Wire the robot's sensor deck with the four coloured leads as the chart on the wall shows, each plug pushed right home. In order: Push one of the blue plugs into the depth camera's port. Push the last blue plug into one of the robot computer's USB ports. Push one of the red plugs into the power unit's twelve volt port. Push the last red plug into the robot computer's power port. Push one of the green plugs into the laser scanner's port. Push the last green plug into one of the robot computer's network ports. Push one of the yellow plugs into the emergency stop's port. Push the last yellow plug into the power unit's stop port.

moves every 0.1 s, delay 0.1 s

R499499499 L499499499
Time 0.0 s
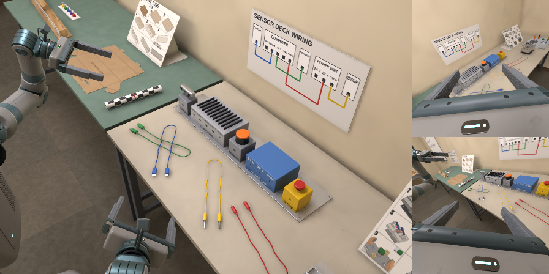C543 R464692385497544590590540483128e446726271 L415669520594534501499506400128e322719550

R499497499 L499496499
R499491499e500492501 L499490499e500491500
R499482499e500483501 L499481499e500483500
R499472499e501474501 L499473500e500474500
R498466499e503469502 L498467499e499467502
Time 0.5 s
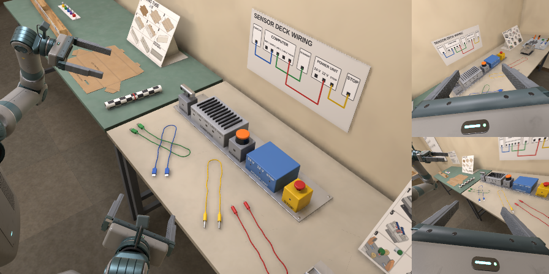C543 R464689385497544590590540483128e446724272 L415665520594534501499506400128e322716551

R499466500e503469502 L499466499e499466502
R499468500e502470501 L499467499e499467501
R499470500e501472501 L499470499e500471500
R499471499e500472500 L499471500e500473500
R499475499e498475500 L499475500e502478498
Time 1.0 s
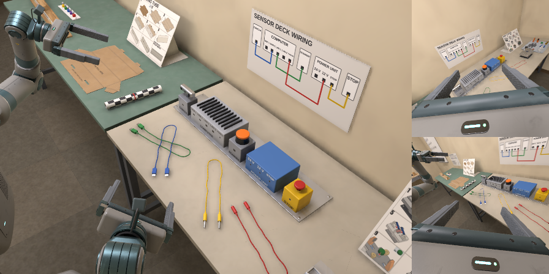C543 R464674385497544590590540483128e447708272 L415650520594534501499506400128e322700551

R499482499e497482499 L499483499e503486497
R499491499
L499497499
hold
hold
hold
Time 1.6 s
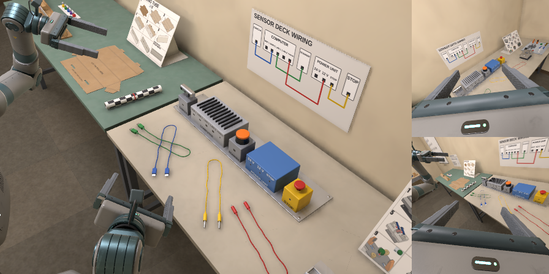C543 R464670385497544590590540483128e446704271 L416647520594534501499506400128e322697550

B501500501
B508501509
B520502525
B533504541
B544506553
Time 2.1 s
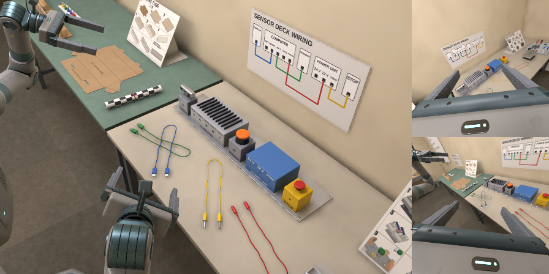C543 R469670396492543590591540489128e460704283 L412646528594534507506507400128e318697553

B550507560
B549507561
B544507555
B535505543
B522503528
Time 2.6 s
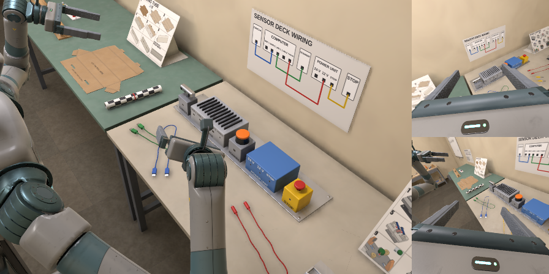C543 R486670435474544586591540507128e494704316 L405647553591534525524506403128e308697558

hold
hold
hold
hold
hold
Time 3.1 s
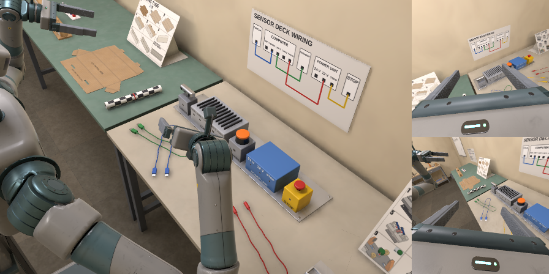C543 R486670440472544585591540510128e502703326 L401646556590534528527507404128e304697559

hold
hold
hold
hold
hold
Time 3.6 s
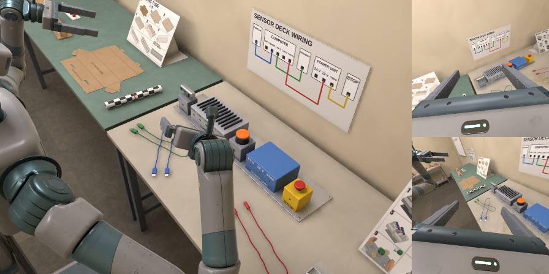C543 R487670440472544585591540510128e502704327 L402646557590534528527506404128e304697559

hold
hold
hold
L500500498500501500500
L503503498500502501500
L507506498500504503500
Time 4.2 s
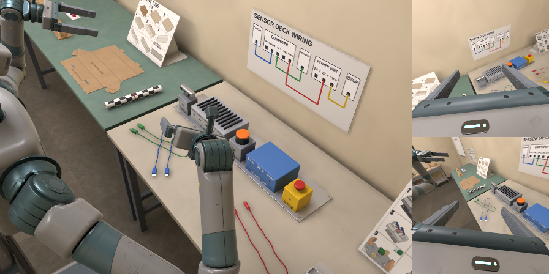C543 R487670440472544585591540510128e502704327 L402646556590534527527506404128e305697559

L510509497500506504500e507502502
L513512496500508505500e511504503
L517516494500509505500e512506502
L520519493500511506500e514506503
L523521492500513506500e514506502
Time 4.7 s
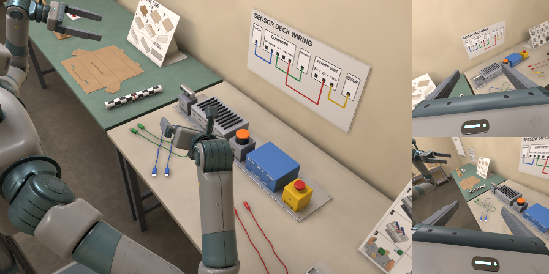C543 R487670440472544585591540509128e502704327 L407651556590539520518507402128e307698559

L525523490500515507500e518506503
L528526488500517508500e519506504
L530528485500518508500
L532531482500520507500
L533532480500521507500e525507504
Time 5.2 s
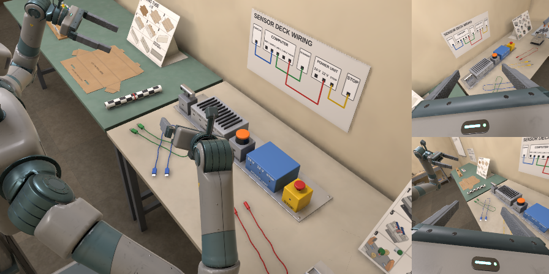C543 R487670440472544585591540509128e502704326 L418661552587549500496508400128e314700561

L534534478500523507500e526506504
L534536475500524507500e527504504
L535537473500524506500e529505503
L535539470499525505500e531505503
L534540468499525504500e532504502
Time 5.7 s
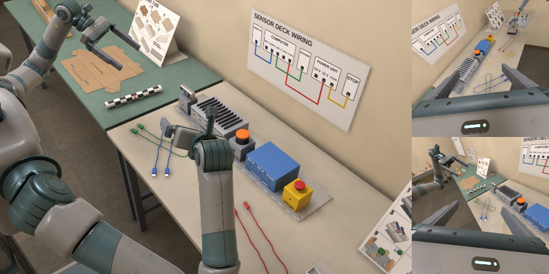C543 R487670440472544585591540509128e502704326 L433676543577557472463506407128e325702562

L533541466499526504500e532503502
L531541465499525503500e533501502
L529542464499525502500e535500501
L527543465499524502500e533499501
L524543465499524501500e534498500
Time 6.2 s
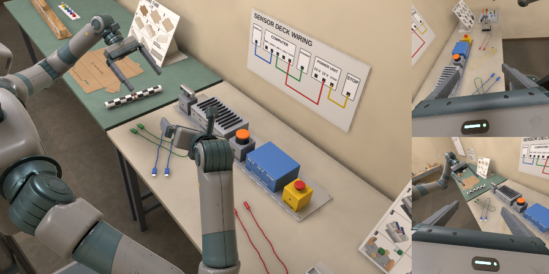C543 R487670440472544585591540509128e502704326 L447694529558560446431501427128e339703563

L522544466499523501500e534496500
L519544467499521501500e533495500
L516544469500520501500e532493500
L513543472500519500500e531492499
L511543475500518500500e530492498
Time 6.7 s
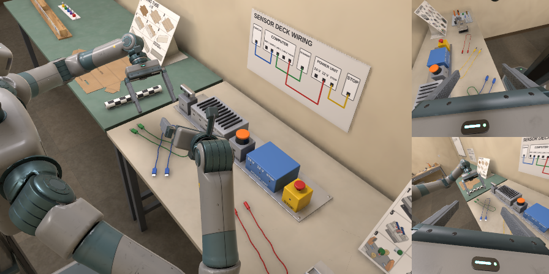C543 R487670440472544585591540509128e502704326 L456712515536560429411498454128e352701563

L509542479500516500500e529491498
L507541482501514500500e528491498
L504540485501513500500e526490498
L503538488501512500500e524489498
L501536492502511500500e523491497
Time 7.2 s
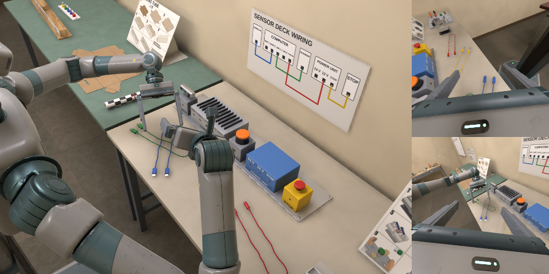C543 R487670440472544585591540509128e502704326 L461730506518560422403498476128e364697563

L500533495502510500500e521491497
L499530497502509499500e519491497
L498527499502507499500e517491498
L497525500502506499500e515492498
L497522502503505500500e514493498
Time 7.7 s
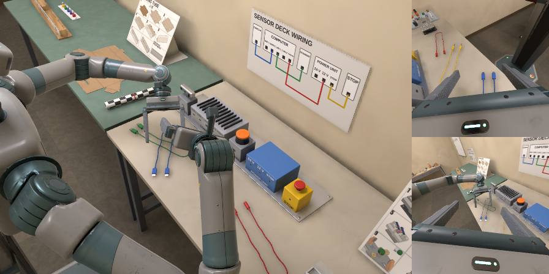C543 R487670440472544585591540509128e502703326 L461744504507562422400499490128e372694562

L497518502502505500500e513495497
L498514503502504500500e511496497
L498511502502503499500e509496498
L498508502e507496499
hold
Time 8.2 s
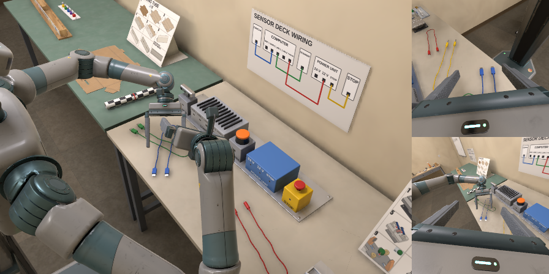C543 R487670440472544585591540510128e502704326 L460753505502564423400500497128e376691561

L498501500500501500500
L499500500
hold
hold
hold
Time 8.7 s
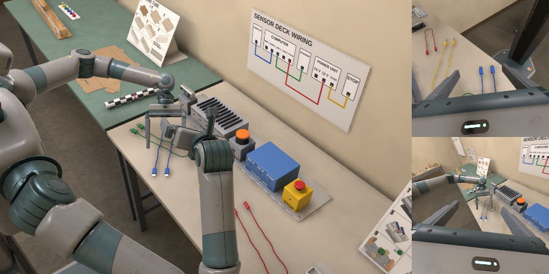C543 R487670440472544585591540510128e502704326 L460754505501564423400500498128e377690561

hold
hold
L498499500
L497498500
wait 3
L499501498500500500460
L500510493501500500460
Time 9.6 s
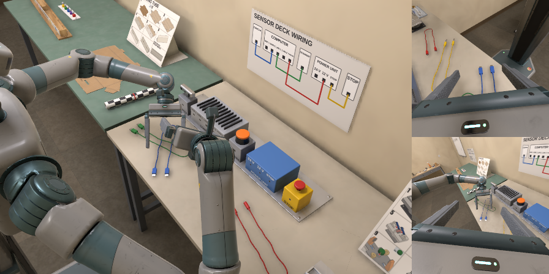C543 R487670440472544585591540510128e502704326 L460753506501564423400500498128e376690561

L500521486501500500460
L501531480500500500460
L501536477500500500460
L501537477500500499476
L501534479
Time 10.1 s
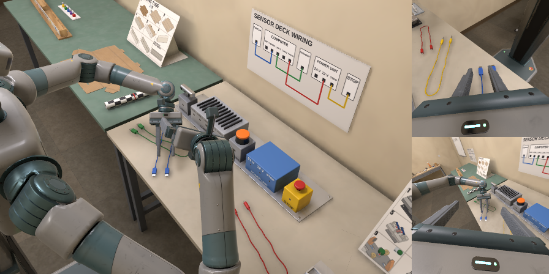C543 R487670440472544585591540510128e502704326 L461762500501564423400499499046e378695559

L500528483
L499522487
L499513493
hold
hold
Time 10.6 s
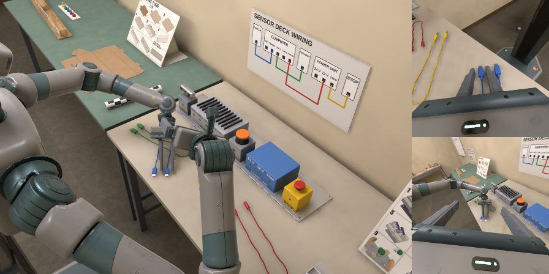C543 R487670440472544585591540510128e502704326 L461774493501564424400500499033e380702555

L499500500500500500468
hold
hold
hold
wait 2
L499490499500498500500
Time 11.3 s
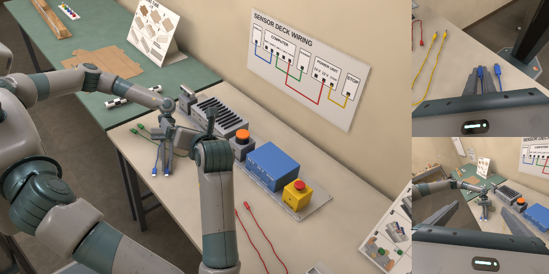C543 R487670440472544585591540510128e502704326 L461774493501564424400500499016e380703555

L500482499498496500500
L501479500496491499500e487495508
L502482500493486499500e478499509
L503485500490482499500
L503486500489480498500
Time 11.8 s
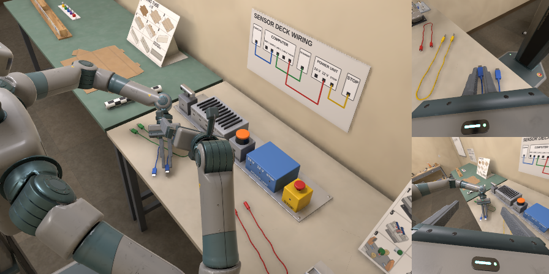C543 R487670440472544585591540510128e502704326 L462769493510561421401500488016e376701558

L504485502489478497500
L504484504489478496500
L504482506490477496500
L504482509491477496500
L503481513492477495500
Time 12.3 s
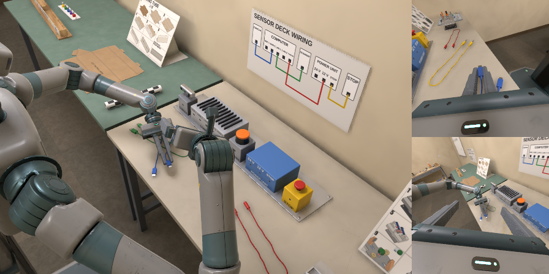C543 R487670440472544585591540510128e502704326 L464763494537548421409500458016e360704561

L503482516492477495500
L502483521493477495500
L501486524494476495500
L500488529496476495500
L499491531497476496500
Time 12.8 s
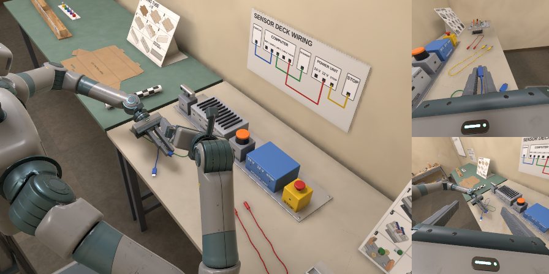C543 R487670440472544585591540510128e502704326 L465756503567537436431500428016e340706562

L499493535497476497500
L498496537498476498500
L498497539499475498500
L497498540500475499500
L496497542501475501500
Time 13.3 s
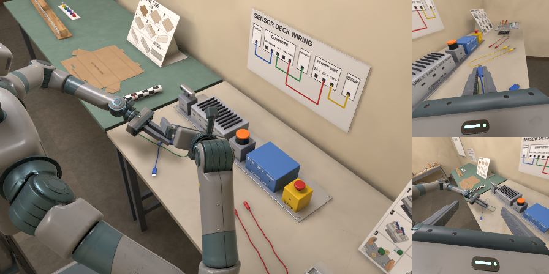C543 R487670440472544585591540510128e502704326 L465754517585533460457500410016e331703562

L496497544501476502500e501466512
L495498546501476504500
L493500547501476505500
L492500547501476507500
L491501548501476508500
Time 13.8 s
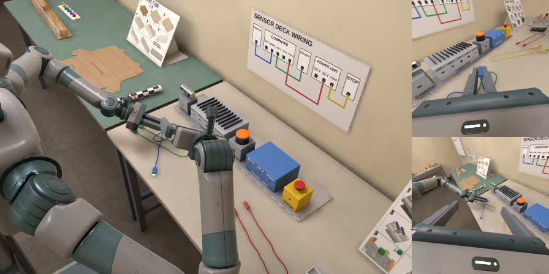C543 R487670440472544585591540510128e502704326 L463754536593537491491500400016e330691567

L491501549500476509500
L490501549499476509500
L490500549499477510500
L490500549498477510500
L491501550497478510500
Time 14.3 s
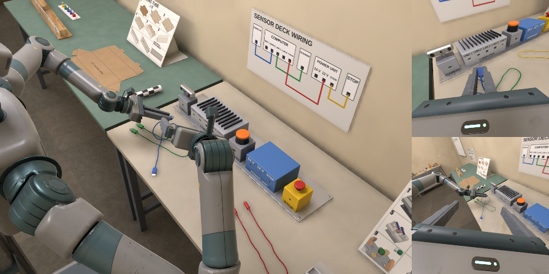C543 R487670440472544585591540510128e502704326 L459754557585548521524500403016e332681569

L493504550496478510500
L497507549496478510500
L502511546495478510500
L510516537496483508500
L516518528497488506500e539499499
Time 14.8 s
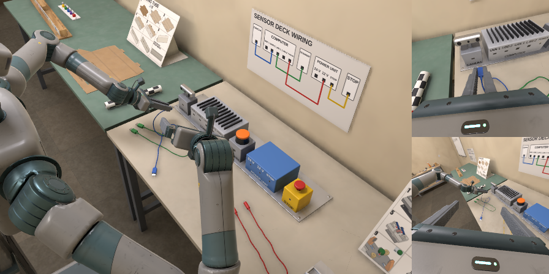C543 R487670440472544585591540509128e502704326 L458757577568561542553500415016e340676570

L518517519
L516512513
L510507508
hold
hold
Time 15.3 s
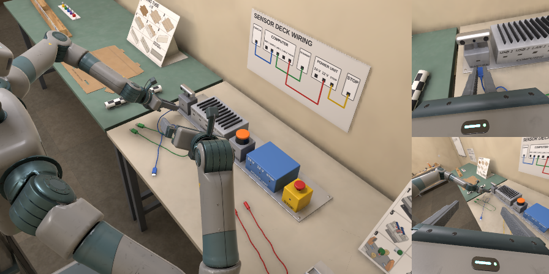C543 R487670440472544585591540509128e502704326 L465763584562564546559500419016e351676570

hold
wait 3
L500499500500499500500
L501499502
L502499504
L503499506
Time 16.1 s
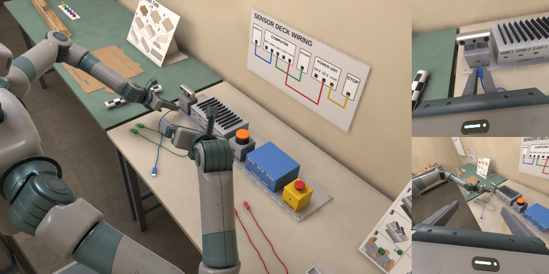C543 R487670440472544585591540510128e502704326 L465763585561564546560500420016e352676570

L503499506
L504500506
L504499505
L505499504
L505499504
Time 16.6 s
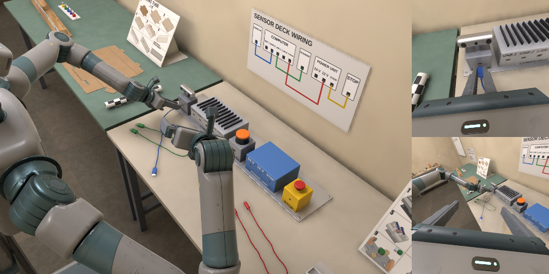C543 R487670440472544585591540510128e502704326 L467763587561564546560500420016e354676570

L505499503
L505499504
L505500504
L506499505
L507499505
